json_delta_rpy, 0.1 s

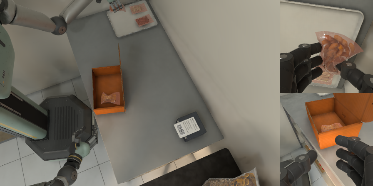R 398 -243 912, 29 85 -43, 95 -30 4, 30, tips 0 -24 144, 23 23 146, 0 23 146, -23 23 146. L 584 559 847, 25 1 -97, -30 95 -6, 18, tips 0 22 145, 23 -15 147, 0 -14 147, -23 -13 147. Base. Camera 617 -489 1929, 4 37 -93, 99 -11 0

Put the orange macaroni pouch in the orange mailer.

{"right": {"position": {"x": 0.3, "y": 0.5, "z": 0.0}}, "left": {"position": {"x": -5.4, "y": -21.4, "z": 3.0}, "rotation": {"roll": -0.1, "pitch": -0.9, "yaw": -1.0}, "grip": 0.12}}
